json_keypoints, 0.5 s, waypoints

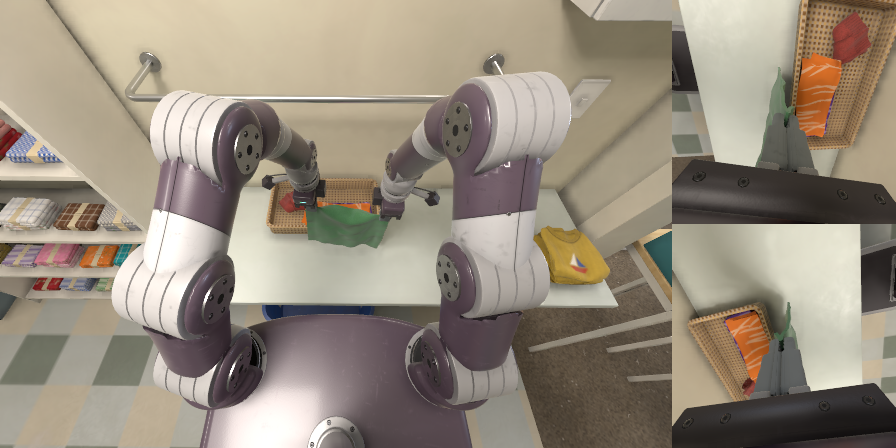R 432 -134 259, 13 1 -99, -99 8 -13, 4. L 462 68 263, 14 -4 -99, 98 -12 15, 4. Base. Head 0 57. Camera 12 0 874, 54 0 -84, 0 -100 0
{"right": {"points": [416.5, -135.3, 377.6, 444.4, -134.5, 260.3, 420.6, -132.5, 257.1]}, "left": {"points": [444.6, 73.3, 381.6, 473.7, 66.6, 264.7, 450.0, 69.6, 261.1]}, "base": [0.0, 0.0, 0.000], "head": [0.002, 1.001]}

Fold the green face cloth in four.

{"right": {"points": [448.0, -117.7, 398.3, 483.1, -113.5, 283.0, 459.6, -113.3, 278.4]}, "left": {"points": [452.1, 96.8, 402.4, 488.8, 91.1, 287.6, 465.4, 91.0, 282.7]}, "base": [0.0, 0.3, 0.000]}
